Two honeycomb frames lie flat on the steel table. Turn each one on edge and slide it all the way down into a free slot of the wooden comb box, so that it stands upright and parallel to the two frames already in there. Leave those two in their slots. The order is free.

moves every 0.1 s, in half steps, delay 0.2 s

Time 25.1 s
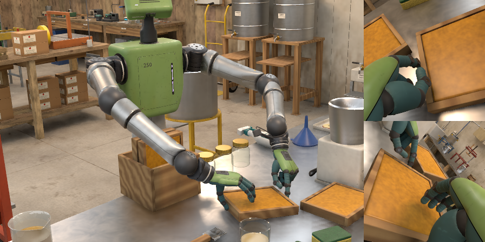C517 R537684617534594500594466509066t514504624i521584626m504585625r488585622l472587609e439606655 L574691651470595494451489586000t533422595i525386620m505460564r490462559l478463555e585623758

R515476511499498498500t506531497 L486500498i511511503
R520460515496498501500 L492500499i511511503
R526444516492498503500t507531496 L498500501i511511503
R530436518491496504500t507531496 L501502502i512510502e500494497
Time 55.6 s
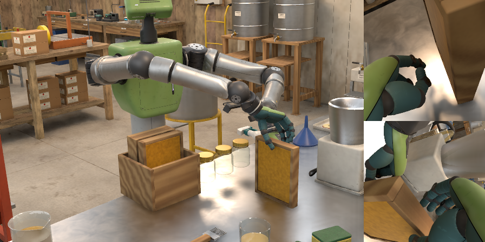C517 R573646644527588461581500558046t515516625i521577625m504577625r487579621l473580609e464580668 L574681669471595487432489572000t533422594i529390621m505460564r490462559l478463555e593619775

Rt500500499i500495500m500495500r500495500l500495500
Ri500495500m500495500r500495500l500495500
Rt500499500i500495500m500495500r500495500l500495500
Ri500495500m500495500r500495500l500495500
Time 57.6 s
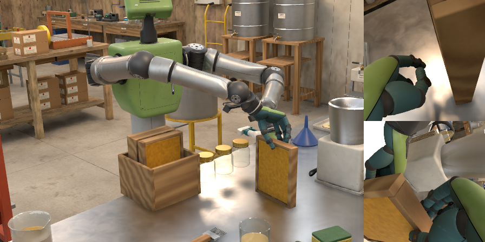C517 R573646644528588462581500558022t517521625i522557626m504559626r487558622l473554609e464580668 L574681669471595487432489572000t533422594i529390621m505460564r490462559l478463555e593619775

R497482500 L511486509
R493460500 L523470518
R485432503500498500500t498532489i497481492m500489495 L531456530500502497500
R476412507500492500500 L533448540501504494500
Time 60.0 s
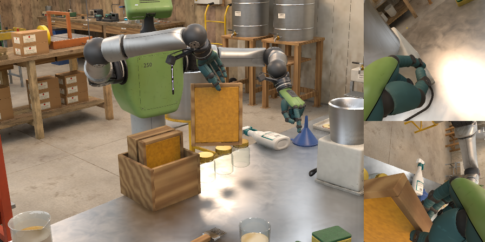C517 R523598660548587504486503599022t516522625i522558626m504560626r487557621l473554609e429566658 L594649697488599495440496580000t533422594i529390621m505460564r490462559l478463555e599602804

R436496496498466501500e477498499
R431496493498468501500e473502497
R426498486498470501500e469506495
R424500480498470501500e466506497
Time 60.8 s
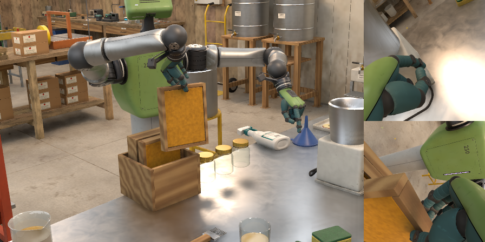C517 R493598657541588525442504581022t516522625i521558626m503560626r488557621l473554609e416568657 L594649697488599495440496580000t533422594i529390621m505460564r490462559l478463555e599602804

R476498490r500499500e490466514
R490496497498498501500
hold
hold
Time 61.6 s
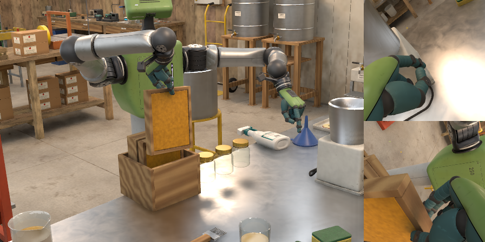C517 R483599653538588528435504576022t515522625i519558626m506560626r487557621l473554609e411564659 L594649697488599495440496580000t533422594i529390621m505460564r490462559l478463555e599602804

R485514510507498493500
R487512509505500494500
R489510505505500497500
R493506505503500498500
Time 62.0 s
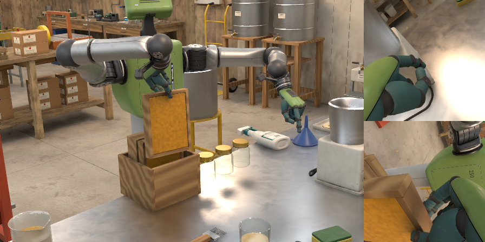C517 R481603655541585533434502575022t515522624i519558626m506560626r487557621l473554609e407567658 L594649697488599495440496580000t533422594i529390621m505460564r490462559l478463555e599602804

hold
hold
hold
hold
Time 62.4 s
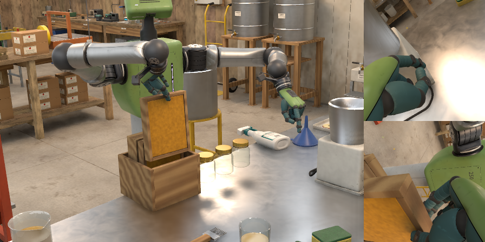C517 R479605656542583535435501576022t514522624i519558626m506560626r487557621l473554609e404569658 L594649697488599495440496580000t533422594i529390621m505460564r490462559l478463555e599602804

R502514499500500500500
R503532498503500500500t499531490i501480491m499485492
R504548495504500502500
R503552493505500504500
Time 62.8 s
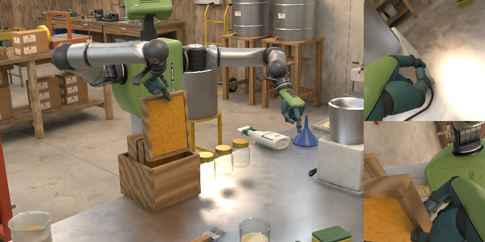C517 R479606656542583535435501576022t514522624i519558626m506560626r487557621l473554609e404569657 L594649697488599495440496580000t533422594i529390621m505460564r490462559l478463555e599602804

R506558491505500504500i498482492e516522491
R509560489505500504500e521524492
R508560487506500505500e523526491
R506562488506500505500e525530490
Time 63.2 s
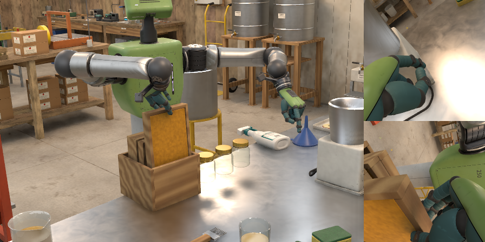C517 R480618655540583539434496575022t514522625i521557626m503560626r487557621l473554609e407575655 L594649697488599495440496580000t533422594i529390621m505460564r490462559l478463555e599602804

R507554490505500504500e521528492
R507546493504500502500e521524495
R505544494502500503500e521522495
R504538492502500503500e517520496
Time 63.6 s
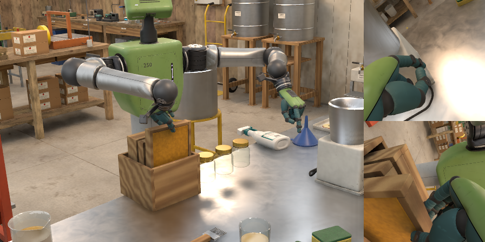C517 R482632653537582543435490575022t514522625i518557626m503559626r487557621l473554609e412581653 L594649697488599495440496580000t533422594i529390621m505460564r490462559l478463555e599602804

R503528493e513516498
R500520497e507510500
R500516500500500500500e504508499 L500500503
R500514500e504508499
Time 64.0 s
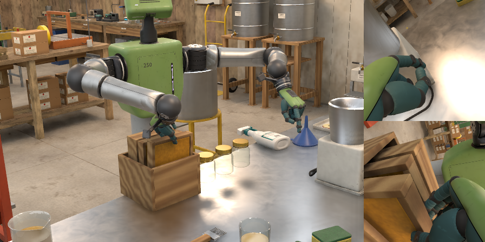C517 R483641651535582545435487575022t514522625i518557626m503559626r487557621l473554609e415586652 L594649697488599495440496580000t533422594i529390621m505460564r490462559l478463555e599602804

Re504506499
R501510502
hold
Rt501531490i501481492m502485492r500500501
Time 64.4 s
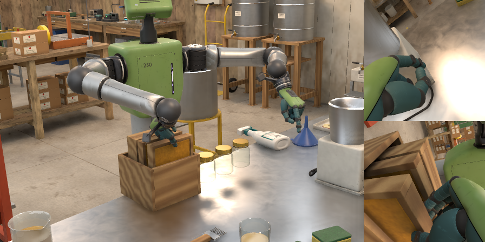C517 R483643651536582545435487575021t513522624i518557626m503559626r487557621l473554609e416587652 L594648697488599495440496580000t533422594i529390621m505460564r490462559l478463555e599602804

R504512502500502503500t500524494i501485494m501489494
Rt500508498i501495498m500496498r500500501
R506510501500500503500t500499500i501501500m499500500r500501500l500501500
R506508501t500499500i500502500m500501500r500502500l500502500
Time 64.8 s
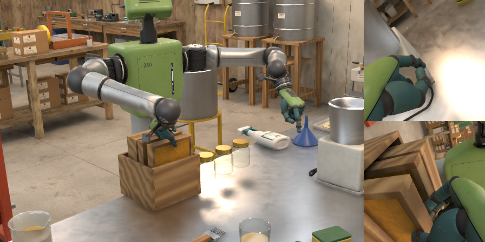C517 R483643651536581545435487575022t513522625i518557625m503560626r487557621l473554609e416587652 L594648697488599495440496580000t533422594i529390621m505460564r490462559l478463555e599602804

R506506501t500499500i500502500m500502500r500503500l500503500
Rt500499500i500502500m500503500r500504501l500503500
R502502499t500497500i500507500m500508500r500506500l500507500
R502500499t501497500i501511500m501511500r500513500l498513500
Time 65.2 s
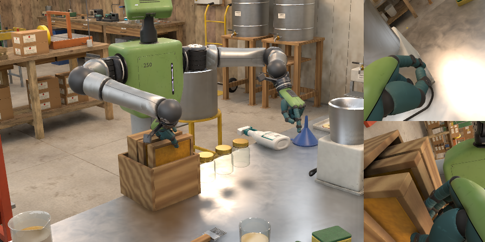C517 R484644651535582546435487575026t513519624i518560626m503561626r487559621l473556609e417587652 L594649697488599495440496580000t533422594i529390621m505460564r490462559l478463555e599602804

R502496499t501500500i502509500m501512499r500512500l500513501
R502480499t501503500r501508500l500510500
R500460497t501505500m501503499r501501501l501506500
R498448497499502498500t501504500i501500500m500498500
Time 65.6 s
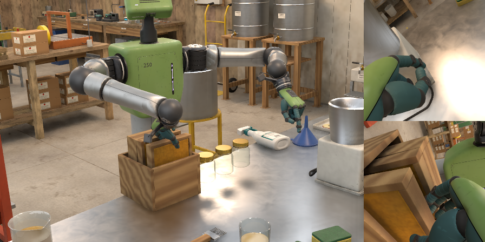C517 R484643651535582545435486575039t514517624i520570626m504573625r487572621l472569609e417587652 L594649697488599495440496580000t533422594i529390621m505460564r490462559l478463555e599602804

R494446492496504498500m500496501
R487448478492512496500r500499500
R480450462487522492500t500501500e459468507
R476452453485526489500
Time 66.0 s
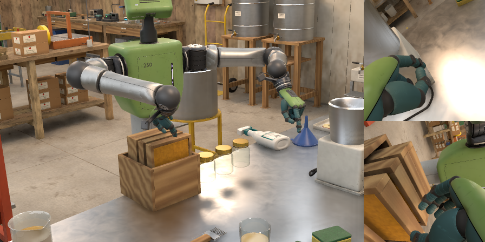C517 R483632649537583542437489577035t515522624i521571626m504572625r488572622l472574609e415583653 L594649697488599495440496580000t533422594i529390621m505460564r490462559l478463555e599602804

R475452451485526489500
R476454453485526489500
R479456456483524490500
R483464466487520492500
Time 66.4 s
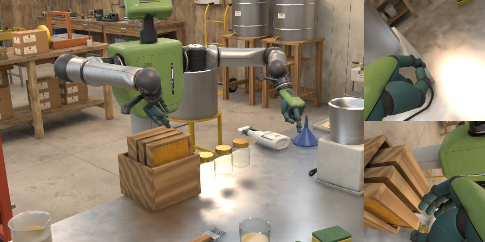C517 R479622638550583525452502588033t515523624i521571626m504571626r488572622l472574609e406577655 L594649697488599495440496580000t533422594i529390621m505460564r490462559l478463555e599602804

R488476477492514496500
R495488486
R499496496499502498500
hold
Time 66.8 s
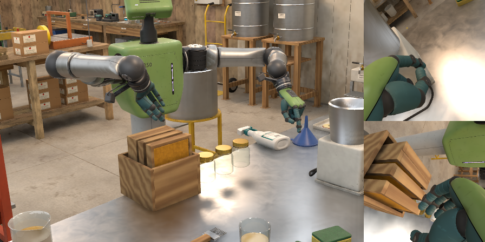C517 R476615631556582511465512593033t515523624i521571626m504571626r488572622l472574609e398574657 L594649697488599495440496580000t533422594i529390621m505460564r490462559l478463555e599602804

hold
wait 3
Lt500503504i500499499m500500501
Lt500523522i498493496m500498517r500501503l500501502
Lt494562533i495487492m499476543r499492534l501502517
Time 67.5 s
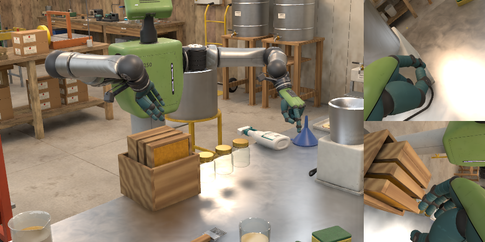C517 R476615631557582511465512593033t515523624i521571626m504571626r488572622l472574609e398574657 L594649697488599495440496580000t533422594i529390621m505460564r490462559l478463555e599602804

Lt487594516i493485489m499435547r496455556l497480545
Lt484587494i494489491m499416526r493415542l493435542
Lt488555482i497492493m499434501r498416511l491413510
Lt498526484r502454493l493436488
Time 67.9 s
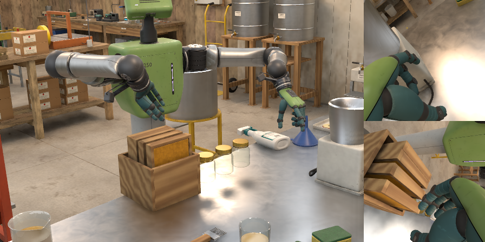C517 R476615631557582511465512593033t515523624i521571626m504571626r488572622l472574609e398574657 L594649697488599495440496580083t524496626i523376612m504419615r487441608l476457590e599602804

Lt498510492m500490495r503485493l499474484
Lt500504496r501493496l500492491
L499500506500502497500t498501499
L497502517499510496500t499500498
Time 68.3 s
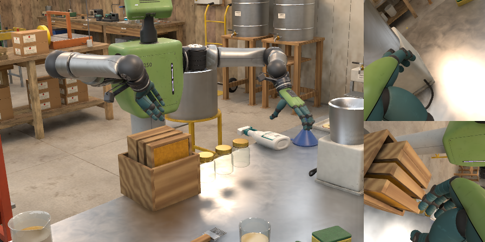C517 R476615631557582511465512593033t515523624i521571626m504571626r488572622l472574609e398574657 L594649697488599495440496580096t517536608i521370607m504371609r487374608l470380589e599602804

L496502532499518491500t498500499r500499499l499497496
L494504546497524490500t499500499
L493504556498530487500
L493504559497532485500
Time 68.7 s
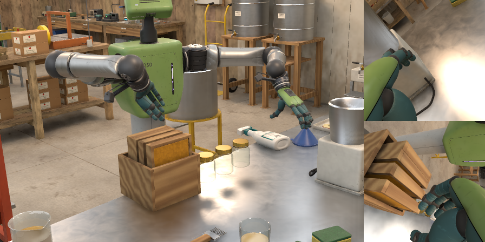C517 R476615631557582511465512593033t515523624i521571626m504571626r488572622l472574609e398574657 L593649702492600496448500585096t515536607i521370607m504370609r487369605l470377586e599602808

L491504560497534485500
L491506563497534485500
L493506562497532485500
L491504563497532485500
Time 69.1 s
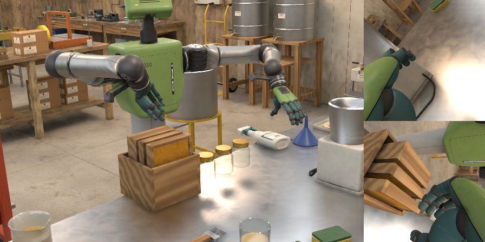C517 R476615631557581511465512593033t515523624i521571626m504571626r488572622l472574609e398574657 L592650715502600494471506595096t515536606i521370607m504370609r487369605l470377586e596601824

L491504563497534485500
L493506562497534485500
L493506562497534485500
L493506562498534487500
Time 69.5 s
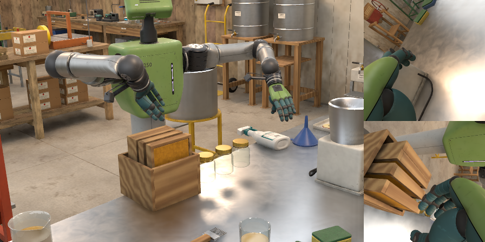C517 R476615631557581511465512593033t515523624i521571626m504571626r488572622l472574609e398574657 L590650729512599489496511599096t515536606i521370607m504370609r487369605l470377586e589599840

L493506562497534485500
L494506563497534485500e451492559
L492506565497534485500
L491506563497534485500
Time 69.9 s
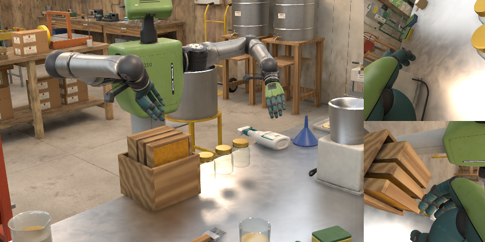C517 R476615631557581511465512593033t515523624i521571626m504571626r488572622l472574609e398574657 L589652742519597483523512597096t515536606i521370607m504370609r487369605l470377586e580595854

L491510563498534484500
L495512565498532484500
L494518568497532485500
L494526571497532485500
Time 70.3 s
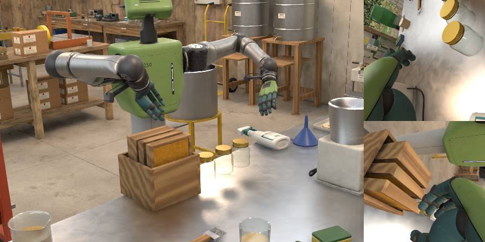C517 R476615631557581511465512593033t515523624i521571626m504571626r488572622l472574609e398574657 L587653756525594476547510588096t515536606i521370607m504370609r487369605l470377586e569594865

L494532571498530487500
L493540573498530487500e446522534
L492544572498528487500e447524528
L493548573498526487500
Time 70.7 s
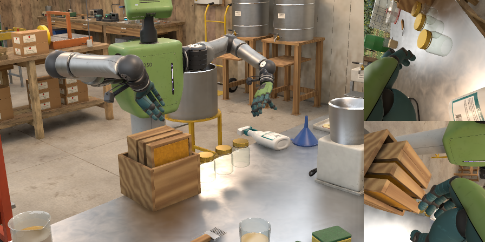C517 R476615631557581511465512593033t515523624i521571626m504571626r488572622l472574609e398574657 L586659771528590467566507574096t515536606i521370607m504370609r487369605l470377586e557596874

L493544566497524490500
L494536551499518491500
L498522531501512494500
L500510514
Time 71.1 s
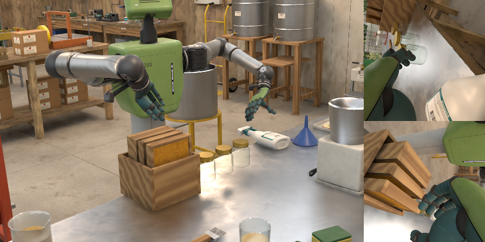C517 R476615631557581511465512593033t515523624i521571626m504571626r488572622l472574609e398574657 L584668785529587460580502561096t515536606i521370607m504370609r487369605l470377586e545600880

hold
hold
hold
L504514492t500496505i500505505m500505505r500505505l502505505
L508530484
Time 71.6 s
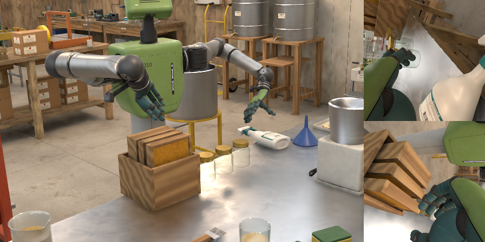C517 R476615631557582511465512593033t515523624i521571626m504571626r488572622l472574609e398574657 L584670788529587459582500558096t515536606i521370607m504370609r487369605l470377586e543601881

L515540480t500496504i500506505m500505504r500506505
L514544478t500497503i500505504m500504503r500505503
L514546478t500497502
L514544478i500502501m500501500
